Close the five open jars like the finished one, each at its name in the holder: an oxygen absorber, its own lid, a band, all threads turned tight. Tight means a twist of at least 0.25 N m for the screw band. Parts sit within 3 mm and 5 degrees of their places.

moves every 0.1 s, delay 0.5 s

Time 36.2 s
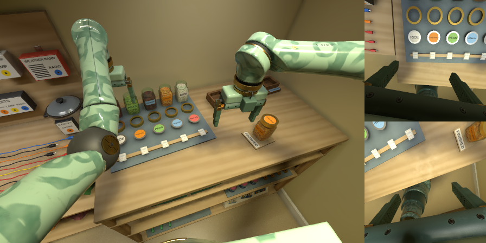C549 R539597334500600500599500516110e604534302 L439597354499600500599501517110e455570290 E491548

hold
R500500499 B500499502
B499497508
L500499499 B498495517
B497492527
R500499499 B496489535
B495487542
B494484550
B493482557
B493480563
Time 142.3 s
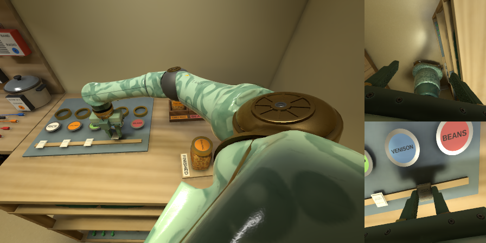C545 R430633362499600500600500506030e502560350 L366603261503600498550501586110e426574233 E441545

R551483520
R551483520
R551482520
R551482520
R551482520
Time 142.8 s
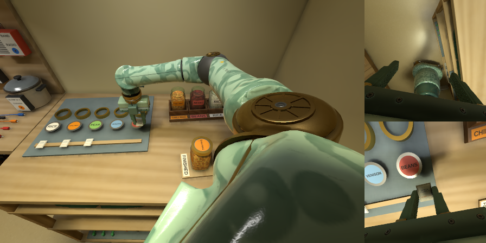C545 R456623373500600500600500506030e528553356 L366603261503600498550501586110e426574233 E441545

R550482521
R550483521
R550484520
R551486520
R552490520499499500500
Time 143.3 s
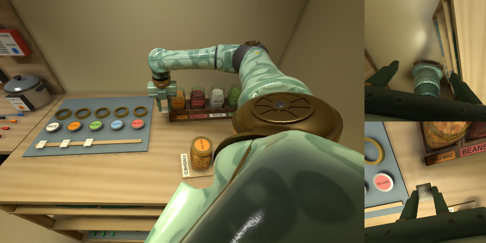C545 R483614384500600500600500507030e551546354 L366603261503600498550501586110e426574233 E441545

R552495521
R552498522
R552499521
R553499521e511500494
R552499521
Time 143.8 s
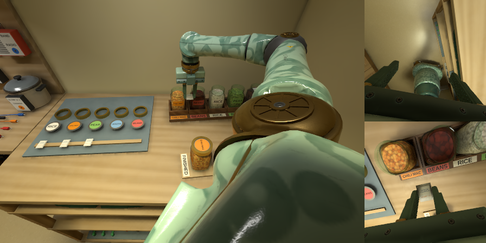C545 R511606396500600500600500507030e566540348 L366603261503600498550501586110e426574233 E441545

R552499521
R552500521
R549500521
R540499517
R529499513
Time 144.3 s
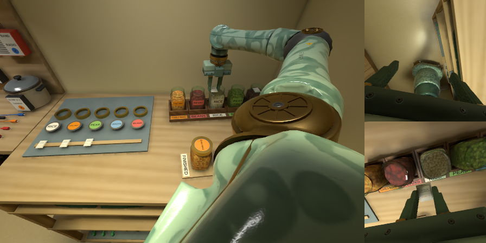C545 R539605408499600500600501508030e572539344 L366603261503600498550501586110e426574233 E441545

R514500507500499499500
R504500502
hold
hold
R500505498500502500500
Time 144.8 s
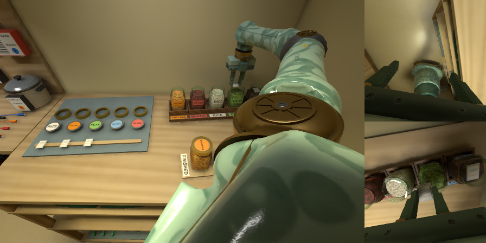C545 R564605418500600500600500508030e568540347 L366603261503600498550501586110e426574233 E441545

R500512497500503501500
R500516498
R500516499
R500516499
R500514499
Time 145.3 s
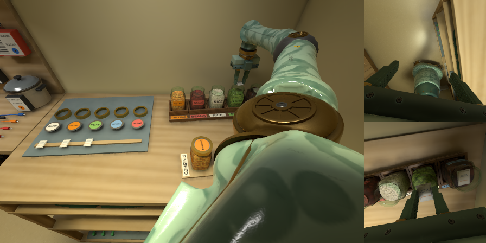C545 R566605419500600500600500508030e567541347 L366603261503600498550501586110e426574233 E441545

R500508500
R500502500
hold
hold
R500499499500500500504
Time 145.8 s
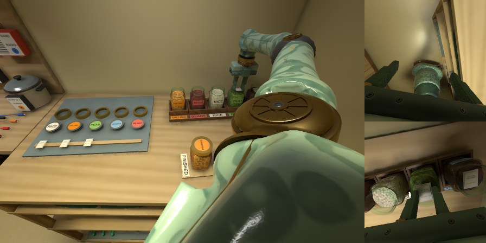C545 R566614419500600500600500506030e566542348 L366603261503600498550501586110e426574233 E441545

hold
hold
hold
R500494500
R500484500
R500476499
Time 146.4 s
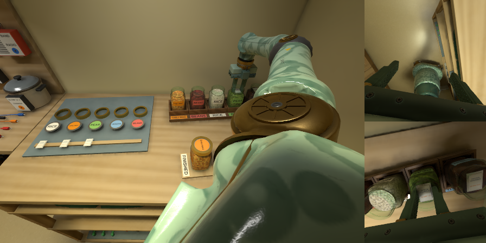C545 R566615419500600500600500506034e566543348 L366603261503600498550501586110e426574233 E441545

R500474499
R493479496501500500513
R480489491
R468496486
R457500481
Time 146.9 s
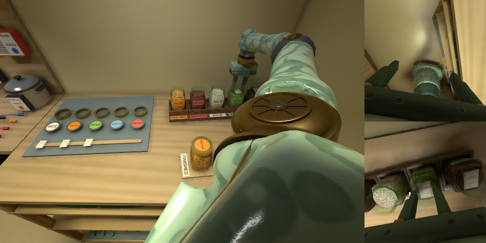C545 R566609419500600500600500506034e567541347 L366603261503600498550501586110e426574233 E441545

R452502479e506499496
R451502478e501502500
R451502478499500500500e497502502
R450502477
R450503478500500500500
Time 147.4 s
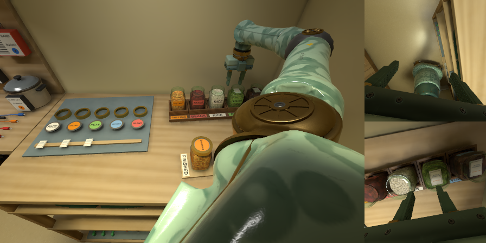C545 R553604413500600501600500506047e573538344 L366603261503600498550501586110e426574233 E441545

R451505478
R451508479
R452510479
R452512479
R453512479
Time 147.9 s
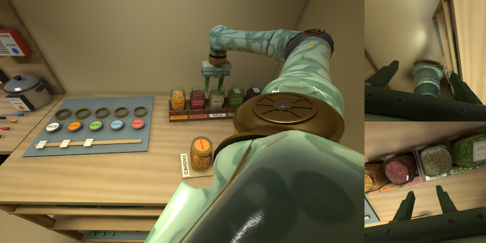C545 R527605402500600501600500506047e571539345 L366603261503600498550501586110e426574233 E441545

R452513479500499500500
R453513479
R453513479
R452513479
R452512479
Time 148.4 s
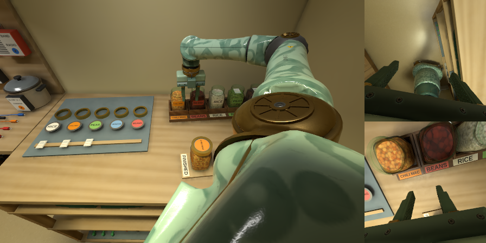C545 R501611390500600500600500506047e560543351 L366603261503600498550501586110e426574233 E441545

R453512479e460509506
R452512479501500501500
R452512480
R453513480
R453513479
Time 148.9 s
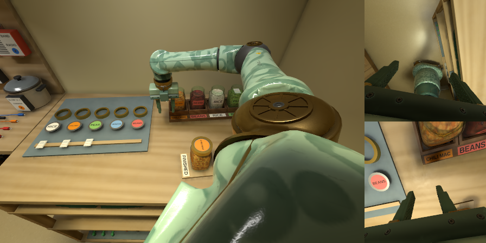C545 R475618379501600500600499506047e542550356 L366603261503600498550501586110e426574233 E441545

R453513479
R452513479
R453512480
R453512479
R459511482
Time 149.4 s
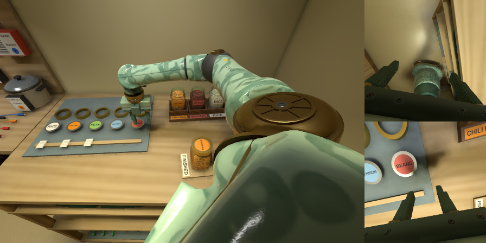C545 R449625368500600500600500506047e519556355 L366603261503600498550501586110e426574233 E441545

R468508486
R481505491
R493502496
R499500500
hold
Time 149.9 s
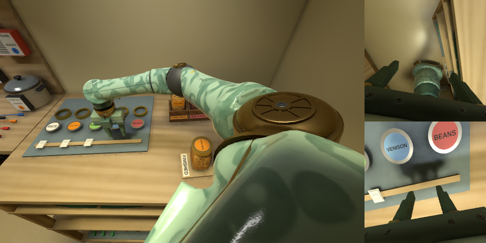C545 R424632357500600500600500506047e494561346 L366603261503600498550501586110e426574233 E441545

hold
B501501500
B504502500
B509504500
B513507499
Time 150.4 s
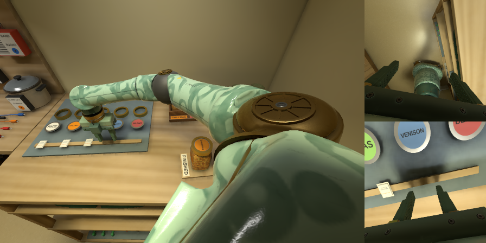C545 R419634354500600500600500506047e489562343 L366603261503600498550501586110e426574233 E441545

B516510499
B519511499
B521511499
B522512499
B522512499
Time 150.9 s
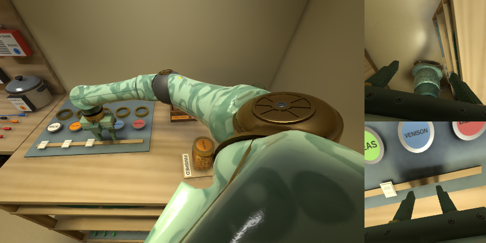C545 R419634354500600500600500506047e489562343 L366603261502600498550501586110e425574232 E441545

B521512499
B518510499
B516508499
B512506499
B508505500
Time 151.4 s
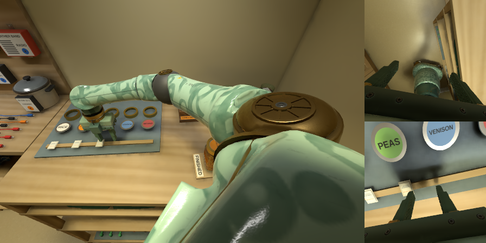C545 R419634354500600500600500506047e489562343 L366603261503600498550501586110e426574232 E441545

hold
hold
hold
hold
hold
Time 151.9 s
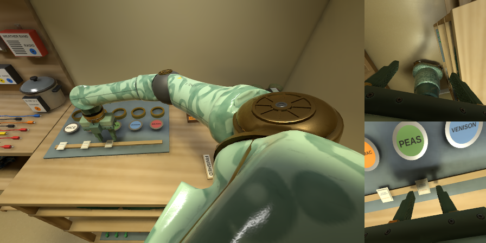C545 R419634354500600500600500506047e489562343 L366603260503600497550501586110e426574232 E441545

hold
hold
hold
hold
hold
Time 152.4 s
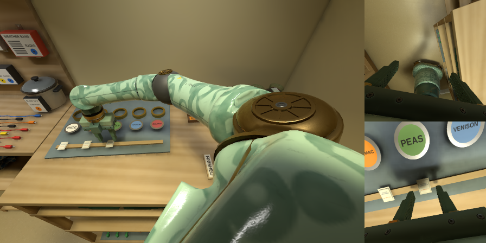C545 R419634354500600500600500506047e489562343 L366603261503600498550501586110e426574233 E441545

R499508500
R499516501
R499518500
R500514500
R501508500
hold
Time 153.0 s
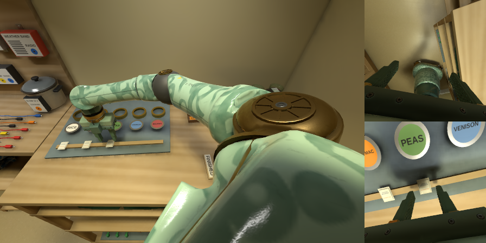C545 R419634355500600500600500506047e488563343 L366603261503600498550501586110e426574233 E441545

hold
R500499500500500500481
hold
hold
hold
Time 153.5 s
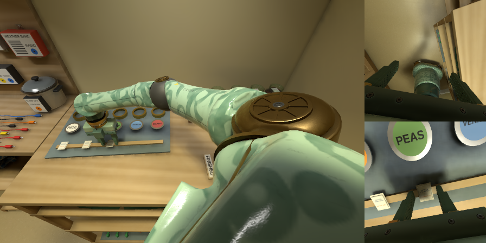C545 R419641355500600500600500506047e487566341 L366603261503600498550501586110e426574233 E441545

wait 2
R502491500
R507482502
R521479508
R535481514
R545482519
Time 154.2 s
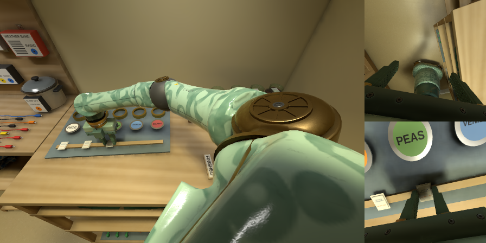C545 R419641355500600500600500506030e487566340 L366603261503600498550501586110e426574233 E441545

R550482520
R551483520
R552483520
R552483520
R551482521
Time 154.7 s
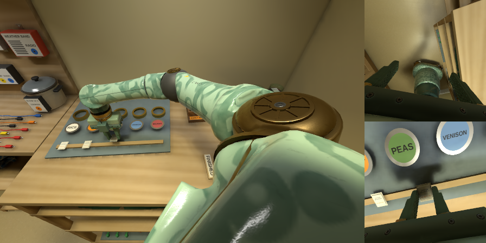C545 R429633359500600500600500506030e502561350 L366603261503600498550501586110e426574233 E441545

R551482521
R552482521499499499500
R551483520
R551483520
R550483520
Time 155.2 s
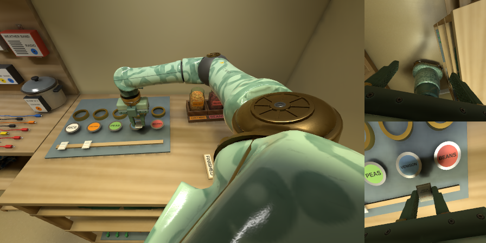C545 R456623370499600501600501506030e528554356 L366603261503600498550501586110e426574233 E441545

R551483521
R550483520
R550483520
R551486521
R551490521499499500500
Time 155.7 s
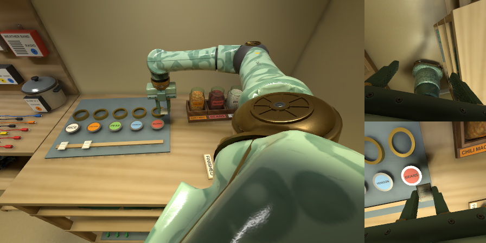C545 R483614382500600500600500507030e551546354 L366603261503600498550501586110e426574233 E441545

R552494521
R552498521
R552500521e515499491
R552500521e511499492
R552500521e507500496
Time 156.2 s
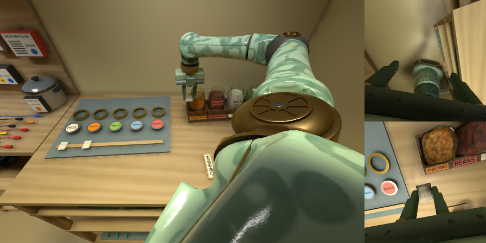C545 R510606393500600500600500508030e567540347 L366603261503600498550501586110e426574233 E441545

R552499521
R552499522
R550500521
R540500517
R528499512500499500500
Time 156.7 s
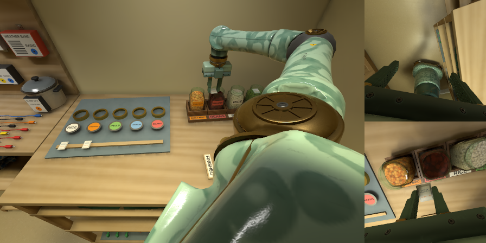C545 R538605405499600500600501508030e574538343 L366603261503600498550501586110e426574233 E441545

R515499506
hold
hold
hold
R500506500
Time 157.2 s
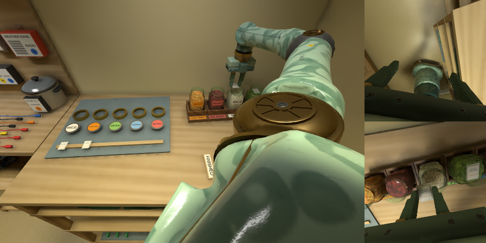C545 R563605416500600500600500509030e571539345 L366603261503600498550501586110e426574233 E441545

R500512500501500499500
R499515499
R499516499
R500516499
R500514500
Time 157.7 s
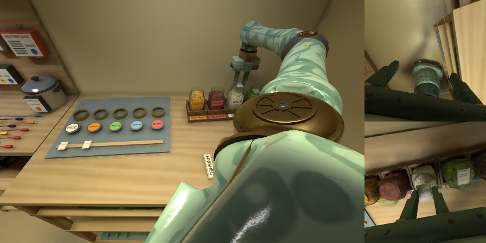C545 R566605417500600500600500509030e571540345 L366603261503600498550501586110e426574233 E441545

R501509500
hold
R500499499
hold
hold
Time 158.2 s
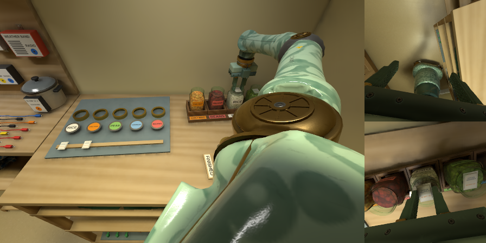C545 R566614417501600501600499509030e569541346 L366603261503600498550501586110e426574233 E441545

R500499500500500500504
hold
R500498500
R500489500
R500478499
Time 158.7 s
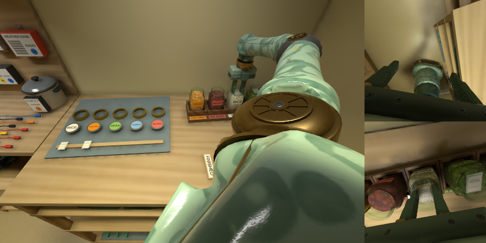C545 R566615417501600501600499509030e569541346 L366603261503600498550501586110e426574233 E441545

R499473499
R496475497500501500513
R483484492
R470493487
R458499482
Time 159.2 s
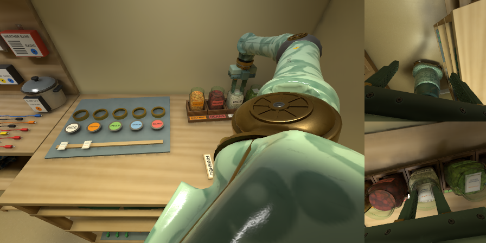C545 R566612417501600501600499509034e570540345 L366603261503600497550501586110e426574233 E441545

R451502479500501500500
R448503477e500503501
R448502477499502501500
R448502477
R448504477
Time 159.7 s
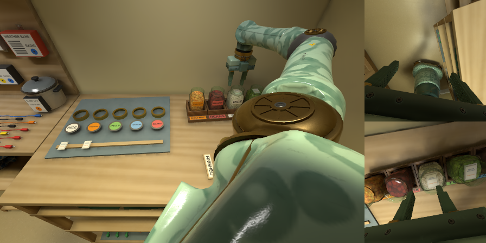C545 R556604413501600501600499508047e574537343 L366603261503600497550501586110e426574233 E441545

R449506478500501500500
R449508478
R449510478
R449512478500500501500
R451514479
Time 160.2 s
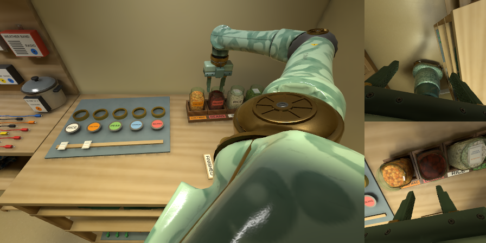C545 R528605401500600500600500506047e571538345 L366603261503600498550501586110e426574233 E441545

R450514478
R449514478
R450514478
R451514479
R451514479e459510507
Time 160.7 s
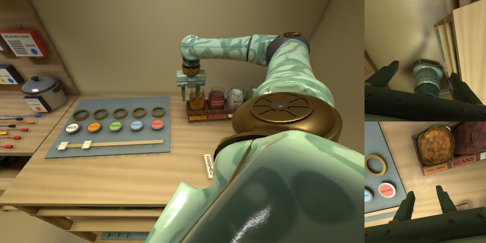C545 R501610389500600500600500505047e559543351 L366603261503600498550501586110e426574233 E441545

R450514479e458511504
R450513479e457513501
R450514478e455512498
R450513478
R450513479
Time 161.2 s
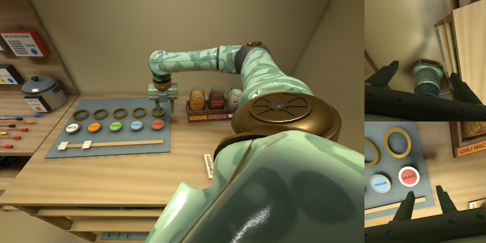C545 R474619377500600499600500505047e539550356 L366603261503600498550501586110e426574233 E441545

R450514479
R450514478
R452514479
R461511483
R472508488
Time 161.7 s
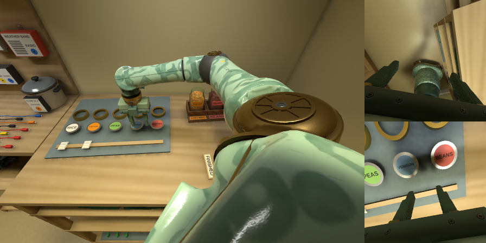C545 R447626366500600499600500505047e514557354 L366603261503600498550501586110e426574233 E441545

R486504494
hold
hold
hold
R500499500
